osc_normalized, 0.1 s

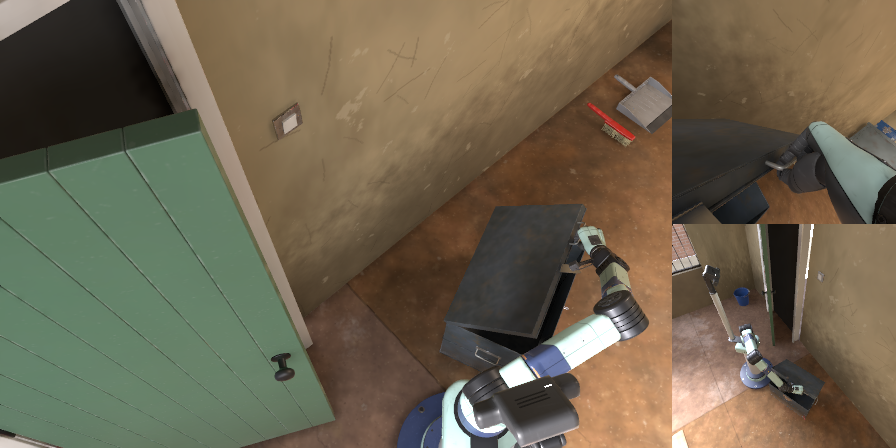R 647 -343 642, 35 8 -93, 91 19 36, 0, tips 11 42 123, 17 49 125, 6 45 62, -10 42 56, -22 41 51. Camera -341 232 2598, 46 12 -88, 9 -99 -8

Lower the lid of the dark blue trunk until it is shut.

[-0.029, -0.066, -0.126, -0.009, 0.019, -0.039, 1.00, 0.000, 0.000, 0.000, 0.000, 0.000, 0.000, 0.000, 0.000, 0.000, 0.000, 0.000, 0.000, 0.000, 0.000, 0.000]
